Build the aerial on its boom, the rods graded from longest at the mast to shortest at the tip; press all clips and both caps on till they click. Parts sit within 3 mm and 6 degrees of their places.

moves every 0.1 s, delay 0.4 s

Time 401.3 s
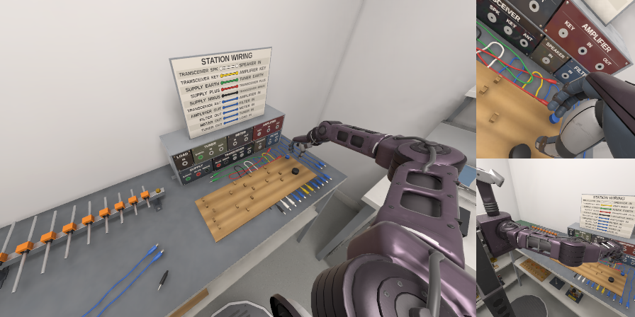C542 R565618387500600501457499590033t513517605i520562605m506562606r492534555l482533550e587556301 E472542

B504468517
B504474514
B503481510
B501489506
hold
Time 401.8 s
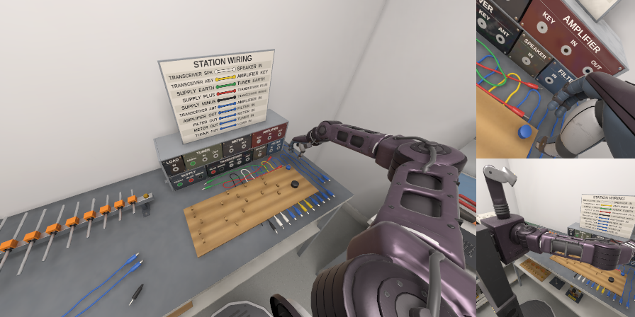C542 R565618387500600500457500590033t513517605i520562605m506562606r492534555l482533550e588556301 E472542

hold
hold
hold
hold
R499512500
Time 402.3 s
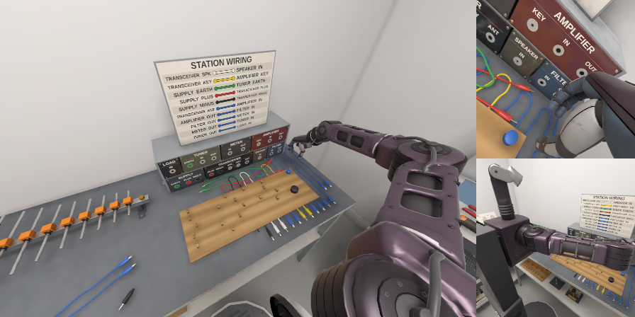C542 R565618387500600500457500590033t513517605i520562605m506562606r492534555l482533550e589556303 E472542

R497523501
R496531501
R496534501
R498532500500500500500
R499525499
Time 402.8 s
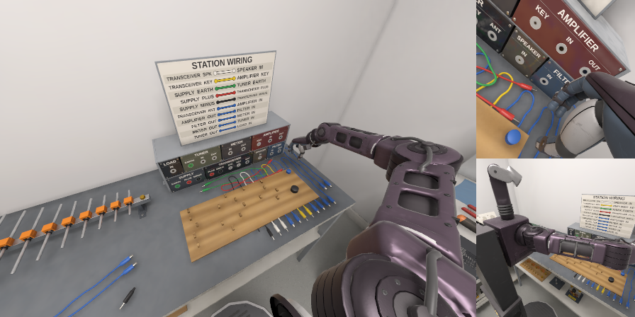C542 R565621387500600500457500590033t513517605i520562605m506562606r492534555l482533550e589557304 E472542

R499513498
hold
R499499499
R499499499
R499500499
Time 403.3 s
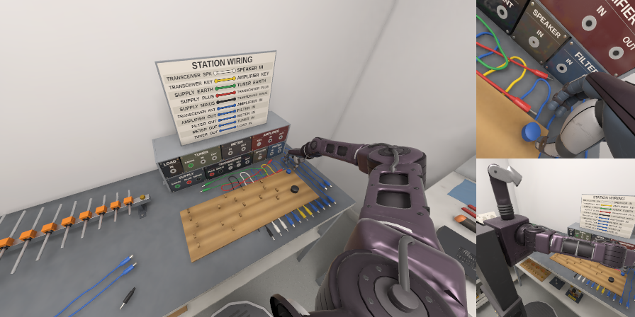C542 R564637388500600500456500590033t513517605i520562605m506562606r492534555l482533550e584563308 E472542

R498505499
R498510499
R498513498
R499513498
R499511499
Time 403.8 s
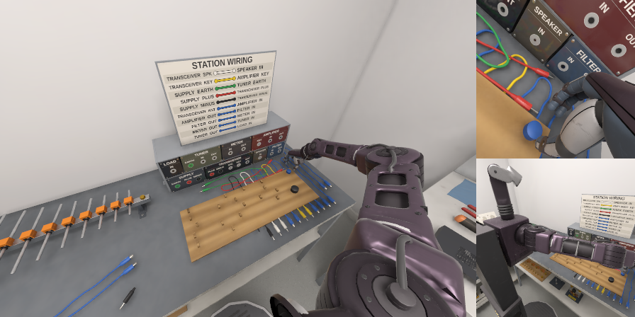C542 R564638388500600500456500590033t513517605i520562605m506562606r492534555l482533550e583563309 E472542

R499509499t500506500i500495500m500494500
R499506499
R499503499t500505500i500495500m500494500
Rt500505500i500495500m500494500
Rt500504500i500495500m500494500
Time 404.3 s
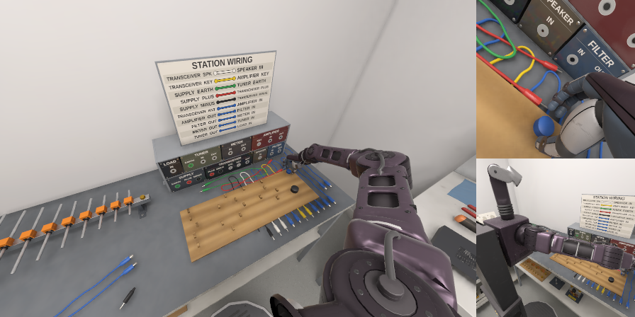C542 R564645388500600500456500590033t513517605i520562605m506561606r492534555l482533550e581567310 E472542

Rt500499500i500495500m500499499
Rt500505499i500499500m500497499
Rt501510497i499498499m499496498r500500498l500500498
Rt501511497l501500498
R499498499i499496499m500495498r500500497l501500498
